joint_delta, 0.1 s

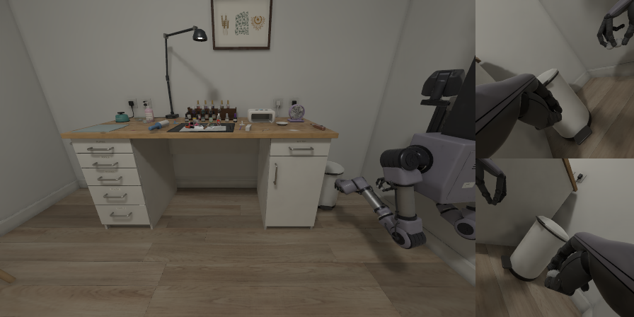R joints -23 -8 140 30 -62 -37, 384 -151 325, 41 24 -88, 76 44 47, 23, tips 15 27 125, 21 54 125, 5 77 126, -11 55 121, -25 30 77. L joints -23 -9 140 29 -63 -37, 384 151 325, 40 -23 -89, -77 44 -46, 0, tips 15 -41 124, 21 -51 125, 5 -50 125, -11 -51 122, -29 -52 109. Torso joints 34. Base. Camera -572 991 982, 92 -10 -37, -11 -99 0

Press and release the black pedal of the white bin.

R523511490519479502497t500502500i500500501m500497499r500500500l500500500 L506498480502512491500t501496500i500502499m500501500r500500500l500500500 B500500500
